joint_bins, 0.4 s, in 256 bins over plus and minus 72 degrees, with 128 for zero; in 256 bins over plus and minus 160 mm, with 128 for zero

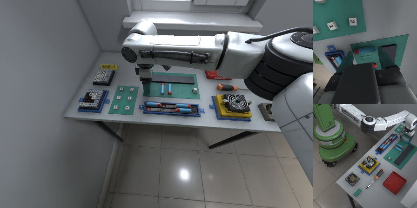R joints 3 88 -98 85 89 -81 -16, 848 323 34, 0 0 -100, 99 14 0, 75. Torso joints 308. Base. Camera 509 209 431, 51 11 -85, 21 -98 0

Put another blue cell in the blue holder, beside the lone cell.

128 127 128 128 127 129 128 204 128 128 128 128
